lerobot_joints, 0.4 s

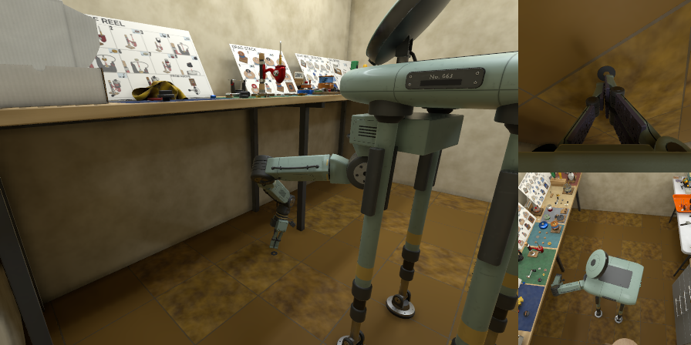R joints -33 86 131 95 108 67 39, 684 11 46, 2 32 -95, -93 34 10, 0. Torso joints 143. Base. Camera -223 732 802, 78 -55 -30, -58 -81 -2
{"j1.pos": -32.7, "j2.pos": 86.2, "j3.pos": 130.6, "j4.pos": 95.1, "j5.pos": 108.0, "j6.pos": 67.2, "j7.pos": 39.4, "grip.pos": 0, "t1.pos": 142.5, "forward.pos": 0.0, "left.pos": 0.0, "turn_left.pos": 0.0}

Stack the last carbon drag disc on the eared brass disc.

{"j1.pos": -30.4, "j2.pos": 85.0, "j3.pos": 131.5, "j4.pos": 95.3, "j5.pos": 114.6, "j6.pos": 73.6, "j7.pos": 45.1, "grip.pos": 4, "t1.pos": 141.8, "forward.pos": 0.0, "left.pos": 0.0, "turn_left.pos": 0.0}
